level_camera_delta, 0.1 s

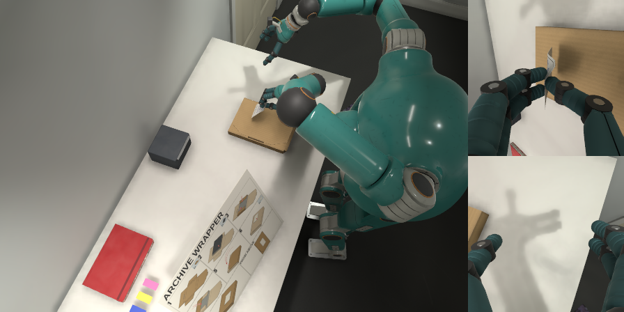R 101 1102 991, -56 83 0, 0 0 100, 105, tips 0 -62 145, 12 60 147, -12 60 147. L 94 1115 749, -57 79 25, 72 62 -31, 0, tips 0 7 144, 12 -7 146, -12 -6 146. Base. Camera 1239, -2 90 44, 100 2 0

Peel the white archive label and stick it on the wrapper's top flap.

R500500500500500500501t500500500i500501500m500500500 L489518485500499500500t500496498i500504498m500504498
